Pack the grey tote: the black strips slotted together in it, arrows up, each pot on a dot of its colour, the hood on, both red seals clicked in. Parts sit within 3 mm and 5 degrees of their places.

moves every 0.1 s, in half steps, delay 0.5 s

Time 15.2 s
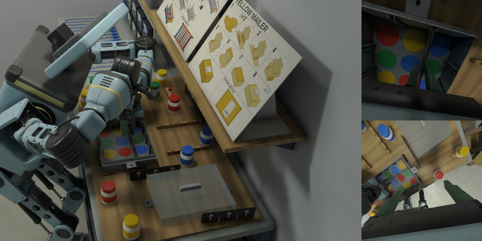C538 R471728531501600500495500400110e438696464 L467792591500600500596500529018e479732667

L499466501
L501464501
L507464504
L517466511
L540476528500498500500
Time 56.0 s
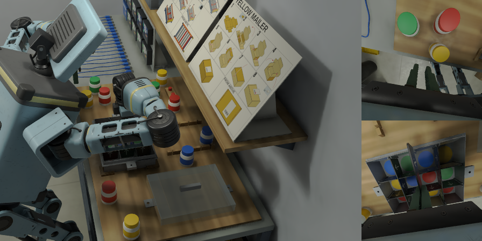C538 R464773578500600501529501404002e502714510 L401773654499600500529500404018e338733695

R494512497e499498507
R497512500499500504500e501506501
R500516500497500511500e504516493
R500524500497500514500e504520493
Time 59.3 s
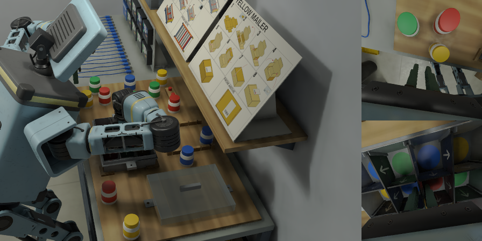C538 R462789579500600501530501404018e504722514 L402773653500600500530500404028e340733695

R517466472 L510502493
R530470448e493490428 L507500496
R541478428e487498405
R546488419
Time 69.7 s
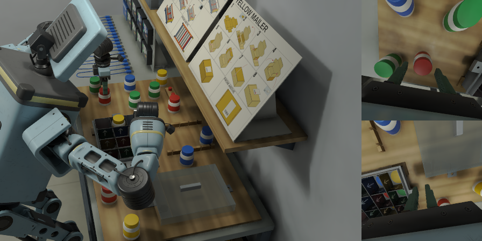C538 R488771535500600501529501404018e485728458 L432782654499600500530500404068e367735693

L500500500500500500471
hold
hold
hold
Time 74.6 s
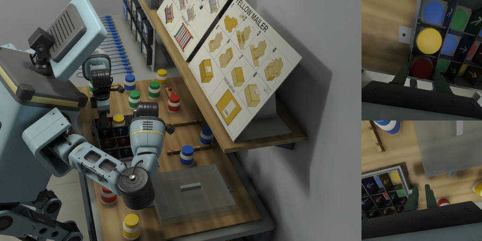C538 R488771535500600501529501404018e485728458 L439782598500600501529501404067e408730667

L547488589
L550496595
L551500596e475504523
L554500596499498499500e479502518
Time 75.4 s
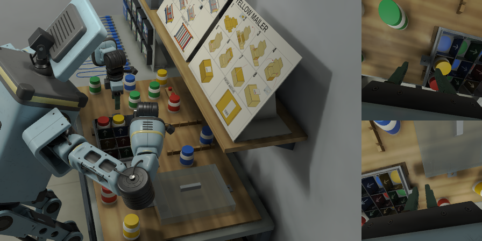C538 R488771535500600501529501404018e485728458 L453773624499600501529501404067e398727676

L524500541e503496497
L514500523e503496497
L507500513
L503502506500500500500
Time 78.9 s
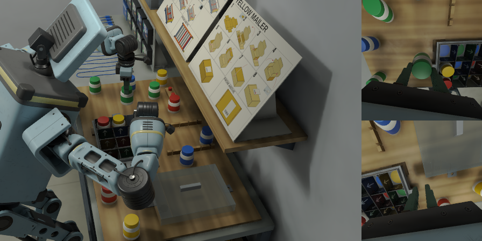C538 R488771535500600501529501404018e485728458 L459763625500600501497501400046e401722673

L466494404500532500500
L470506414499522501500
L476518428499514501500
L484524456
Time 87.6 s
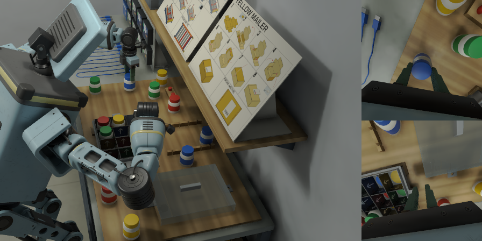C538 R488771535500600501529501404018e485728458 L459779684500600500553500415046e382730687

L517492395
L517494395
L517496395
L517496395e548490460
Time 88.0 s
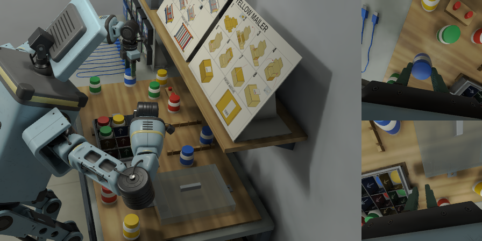C538 R488771535500600501529501404018e485728458 L462767668500600501553501415046e388724683

L517494395e545486457
L515494394e549488450
L517494395e546488448
L515496405
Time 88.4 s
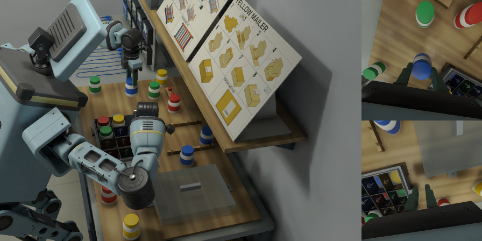C538 R488771535500600501529501404018e485728458 L465766645500600501553501415046e397723677

L514496418
L508498441
L504500465
L503504486
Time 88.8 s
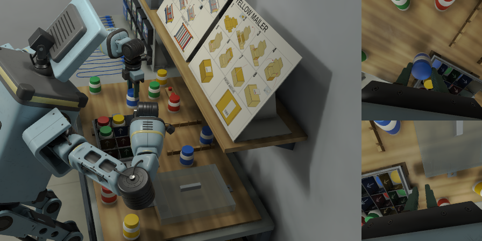C538 R488771535500600501529501404018e485728458 L469765621500600501553501415046e407720666

L501506496
L500506500
hold
hold
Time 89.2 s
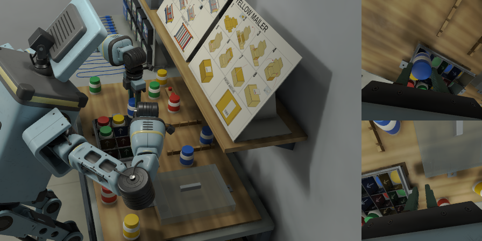C538 R488771535500600501529501404018e485728458 L471765608500600501553501415046e414720658

hold
L499516501503500503500
L497532503506500503500
L499538501
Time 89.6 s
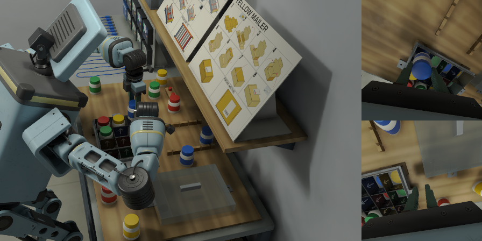C538 R488771535500600501529501404018e485728458 L471766607500600500553500415046e414720657

L500538500
L500544500e500516503
L500550500
L500542500
L500530500
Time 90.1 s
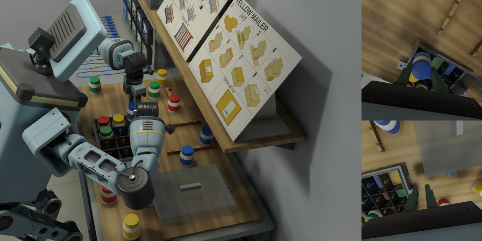C538 R488771535500600501529501404018e485728458 L471770608499600503553503415046e415723657

L500516500
L500510500500500500511
hold
hold
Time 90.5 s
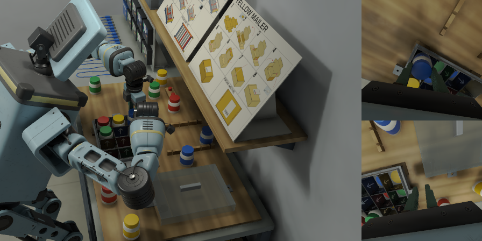C538 R488771535500600501529501404018e485727458 L471781608499600503553503415046e415728658

hold
hold
hold
R520500514500500500540 L499478501
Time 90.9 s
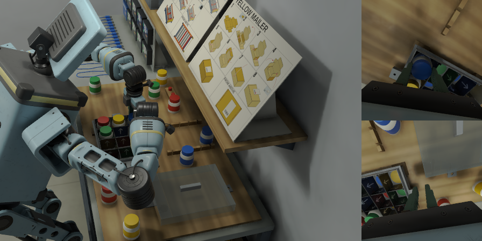C538 R488771535500600501529501404018e485727458 L471784608499600503553503415053e415729658

R543502528500500500540 L492458506
R562502542500500500540 L472452520
R578502552500500500528 L448460536
R582502556 L429474548e446482562
R582504556 L421488554
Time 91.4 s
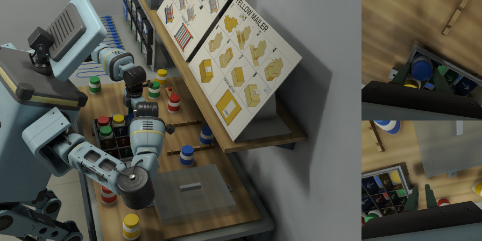C538 R488771535500600501529501404019e485727459 L471784608499600503553503415057e415728658

R584504555 L418496554
R581502552499500499500 L418500554497500500500
R565502542 L417500555e421506560
R547500532e513492541 L417502555e415500554
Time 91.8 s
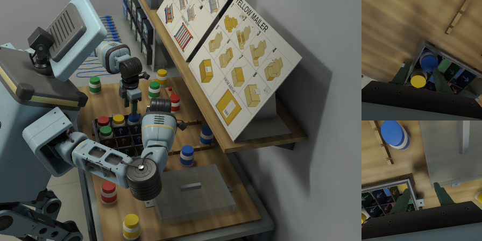C538 R503772545500600501529501404068e493724470 L463774613499600503553503415057e407724667

R531498520e507488527 L417500555
R520496514e503490514 L418498554
R509506506 L417504555499500501500
R506500503 L418500557
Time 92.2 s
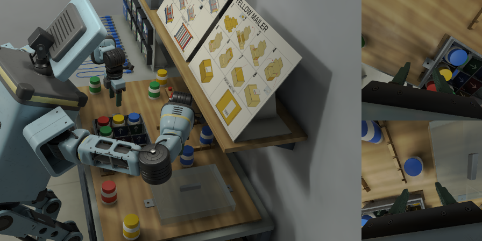C538 R520772557500600500529500404068e499724484 L445773625500600502553501415057e391725682

L417500555
L418500554499500501500
R500500500 L429500548e395502509
L441500540500500500500
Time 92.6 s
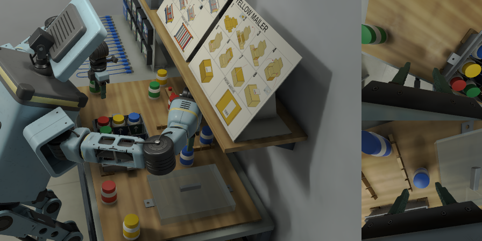C538 R527772561500600500529500404068e500722488 L427774637500600501553501415057e370726691

L459500527
L476500516
L490500507
hold
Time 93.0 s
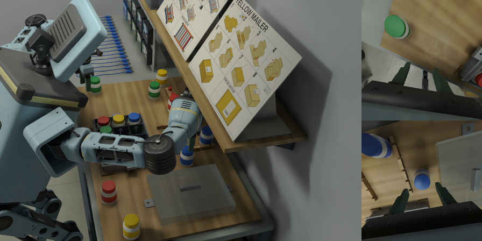C538 R527772561500600500529500404068e500722488 L409773649500600500553500415057e346728695

hold
R504520499
R508540497
R507544499
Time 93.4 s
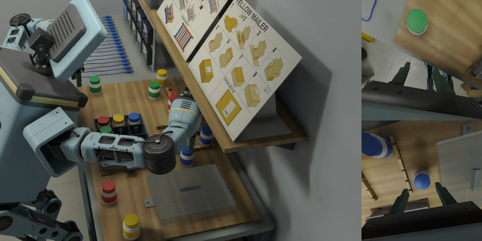C538 R527772561500600500529500404068e500722488 L401773654500600500553500415057e336729695

R503534500
R500524500
R500514500 L499500501
R500506500
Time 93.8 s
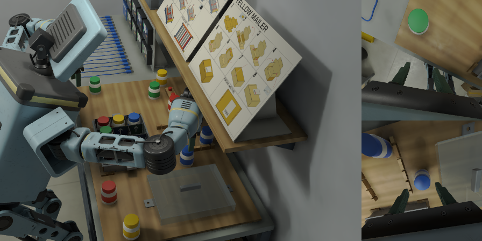C538 R528775561500600500529500404068e500724488 L401773654500600500553500415057e337729695

hold
hold
R500500500500500500471
hold
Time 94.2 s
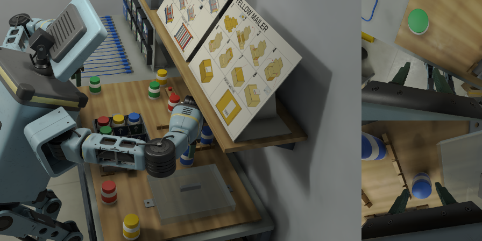C538 R528782561500600500529500404068e501726488 L401773654500600500553500415057e336729695

hold
hold
hold
hold
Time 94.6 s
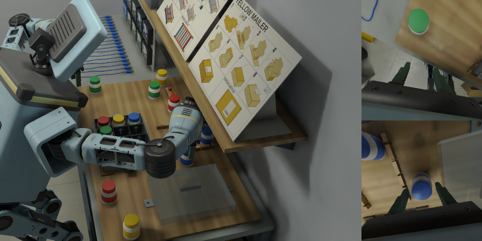C538 R528782561500600500529500404068e501726488 L401773654500600500553500415057e336729695

hold
R500500500500500500490
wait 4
R500476500
R494452503
R473448510
R446460517e496476499
R424468526
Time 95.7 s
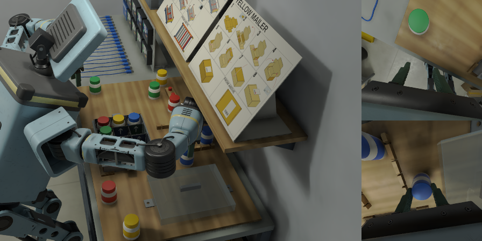C538 R528782561500600500529500404046e501726488 L401773654500600500553500415057e336729695

R408474530
R410472529
R417462527
R419464527
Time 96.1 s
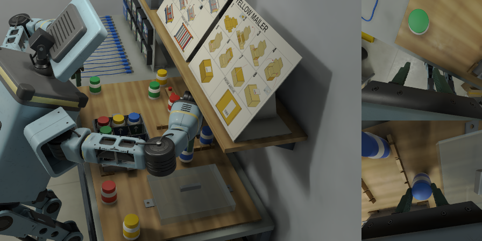C538 R524774562500600501529500404046e500722488 L401773654500600500553500415057e336729695

R418470526e500472528
R421478526
R428486524
R448498516
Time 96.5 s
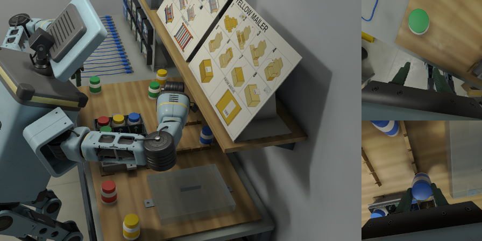C538 R505768568500600500529500404046e500718491 L401773654500600500553500415057e336729695

R470508510
R487510504
R496508501
R499504501
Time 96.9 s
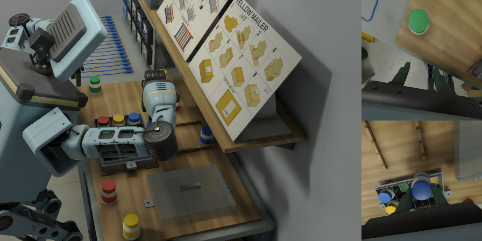C538 R488762574500600500529500404046e501713498 L401773654500600500553500415057e336729695

R500502500
hold
hold
R500500500
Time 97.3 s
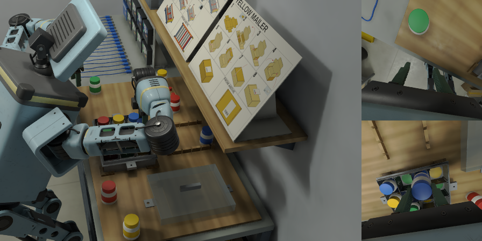C538 R482763576500600500529500404046e501713500 L401773654500600500553500415057e336729695

hold
R500502500
R494512500
R492526500
R494534500
R499538501e503512503
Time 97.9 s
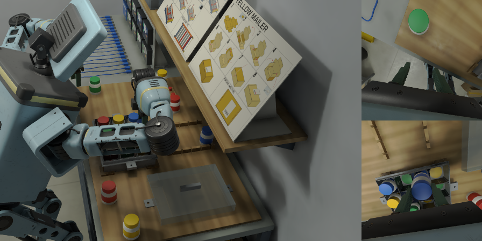C538 R482764576500600500529500404046e501714500 L401773654500600500553500415057e336729695

R500544500e503514503
R500550500e504518501
R500542500
R499528499
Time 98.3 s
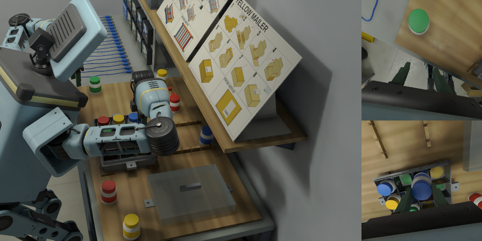C538 R481768576500600500529500404046e502716501 L401773654500600500553500415057e336729695

R499516499
R500510500499500499511
hold
R500500500500500500500
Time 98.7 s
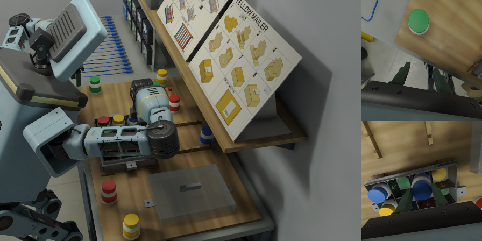C538 R481778576500600500529500404046e503719501 L401773654500600500553500415057e336729695

hold
hold
hold
R503480500500500500511
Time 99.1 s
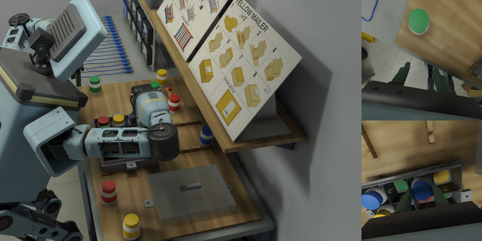C538 R481782576500600500530500404057e503721502 L401773654500600500553500415057e336729695

R510460501
R535456510500506500500
R562464517500512500500
R582478522500518500500e499490507
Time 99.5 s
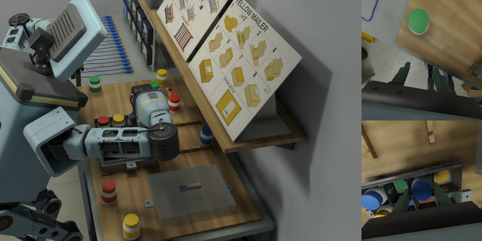C538 R481782576500600500529500404057e503721502 L401773654500600500553500415057e336729695

R591490525500522500500
R595496527500524500500
R596500525501524499500
R596502525500526497500
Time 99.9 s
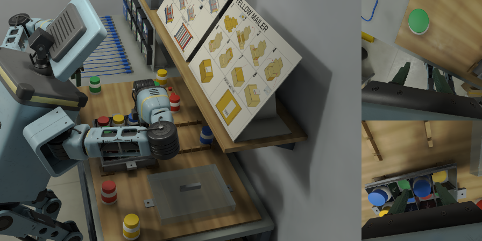C538 R486774577500600500526500404068e502718501 L401773654500600500553500415057e336729695

R596502525500526497500
R595500527501526499500e502502547
R595500527500524500500e499500555
R595500527499522499500e496504564
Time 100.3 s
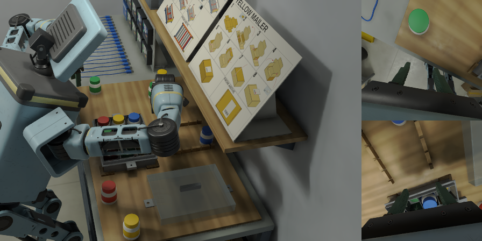C538 R506772583500600500510500401068e503718506 L401773654500600500553500415057e336729695

R589502524500520497500e495506565
R574502520501514499500
R555502515501508499500
R534502511
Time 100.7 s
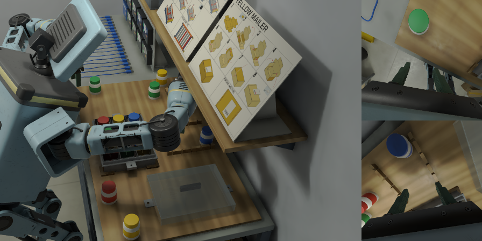C538 R527772588500600501491501400068e503719516 L401773654500600500553500415057e336729695

R520500506
R511500503
hold
R501500501
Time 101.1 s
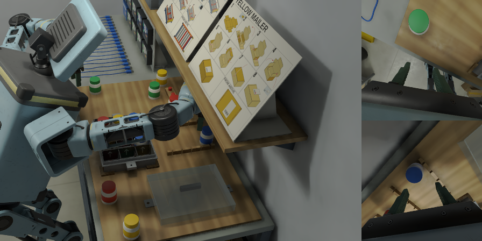C538 R544772593499600501478501402068e502721529 L401773654500600500553500415057e336729695

R501500501
hold
hold
R503520500
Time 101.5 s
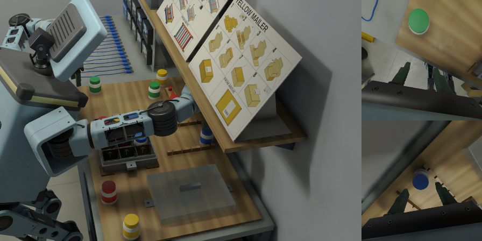C538 R549772594500600501477501403068e501721533 L401773654500600500553500415057e336729695

R504540501
R504546501
R501538501
R500524500
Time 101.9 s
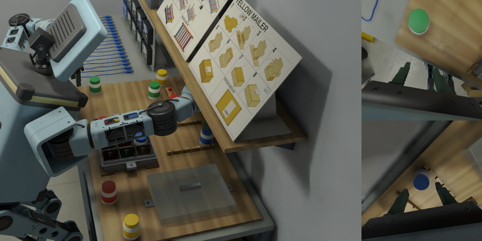C538 R549772594500600501477501403068e501722533 L401773654500600500553500415057e336729695

R500514500
hold
hold
R500500500499500499471
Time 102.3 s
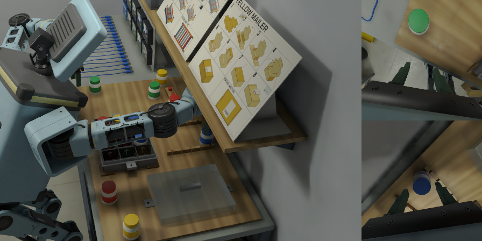C538 R550780594500600501477501403068e501726533 L401773654500600500553500415057e336729695

hold
R500500500500500500500
hold
hold
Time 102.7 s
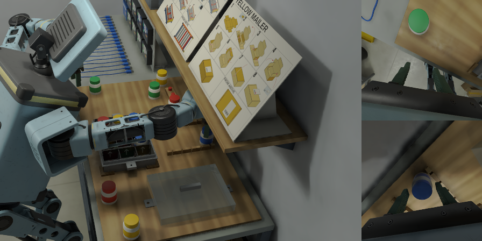C538 R550782594500600501477501403068e501727533 L401773654500600500553500415057e336729695

hold
R494474500500500500490
R484452499
R458452497500502500500
